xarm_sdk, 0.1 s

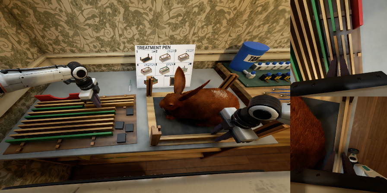R 291 -372 839, 0 0 -100, -100 0 0, 26. L 514 267 842, 1 1 -100, 100 3 1, 9. Base. Head -3 50. Camera 148 -4 1344, 64 -3 -77, -5 -100 0
right.set_servo_cartesian([290.7, -371.8, 839.2, 179.8, -0.1, -90.1])
right.set_gripper_position(175)
left.set_servo_cartesian([514.2, 266.5, 842.2, 179.5, -0.3, 91.6])
left.set_gripper_position(60)
base.move(0.0, 0.0, 0.0)
head.move(-3.0, 49.9)

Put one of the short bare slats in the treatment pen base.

right.set_servo_cartesian([290.5, -370.7, 885.3, 179.7, -0.1, -90.1])
left.set_servo_cartesian([514.2, 266.1, 881.8, 179.5, -0.3, 91.6])
left.set_gripper_position(2)
base.move(-0.3, 0.0, 0.0)
head.move(-3.0, 49.8)
